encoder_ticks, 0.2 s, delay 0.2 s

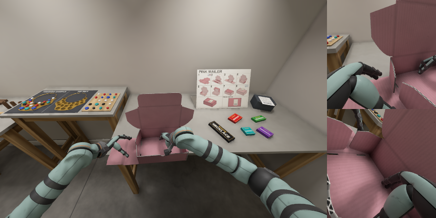R joints 50 30 -47 102 55 -82 63, 514 -18 14, -1 10 -99, 89 46 4, 81, tips 13 -9 102, 18 89 104, 3 90 105. L joints 17 42 -13 118 66 -62 72, 487 168 54, 7 -71 -70, -100 -10 0, 81, tips 13 11 103, 18 -88 105, 4 -89 105. Torso joints 210. Base. Camera 169 -1 544, 78 -2 -62, -2 -100 0
2622,2392,1514,3213,2677,1119,2763,81,13,-9,102,18,89,104,3,90,105,2239,2521,1904,3395,2795,1338,2862,81,13,11,103,18,-88,105,4,-89,105,210,0,0,2048

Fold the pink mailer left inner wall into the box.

2619,2390,1511,3201,2680,1128,2756,71,13,-5,103,18,88,105,4,84,106,2193,2539,1907,3452,2731,1403,2733,72,12,2,104,18,-78,105,4,-80,105,209,0,0,2048
